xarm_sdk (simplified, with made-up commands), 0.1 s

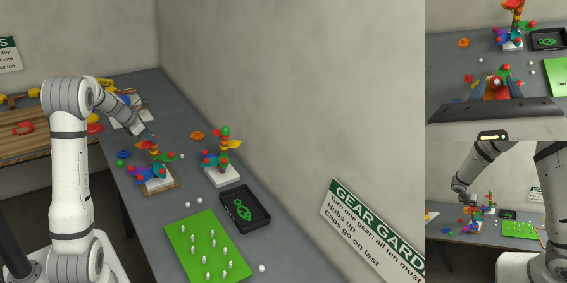R 462 409 245, 58 -6 -81, -10 -99 0, 46. Base. Camera 65 -543 1037, 46 63 -62, 83 -56 4
arm.set_servo_cartesian([462.2, 409.5, 244.6, -179.9, -35.9, -6.0])
arm.set_gripper_position(354)
base.move(0.0, 0.0, 0.0)

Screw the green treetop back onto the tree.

arm.set_servo_cartesian([456.5, 409.8, 258.4, -179.8, -35.8, -6.0])
arm.set_gripper_position(416)
base.move(0.2, 0.0, 0.0)
